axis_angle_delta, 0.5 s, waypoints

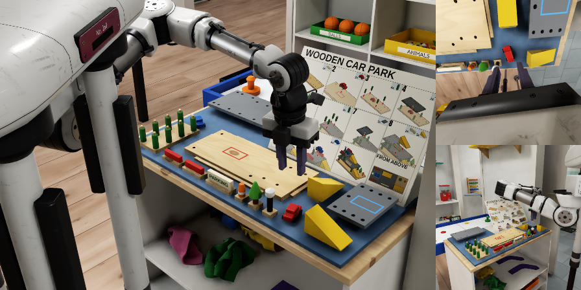R 392 -440 148, 5 -6 -100, -48 -88 3, 36. Base. Camera -598 -461 757, 86 16 -49, 16 -99 -4

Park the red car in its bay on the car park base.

position: -0.1 -0.5 -7.4; rotation: 0.38 0.38 0.84 7.9
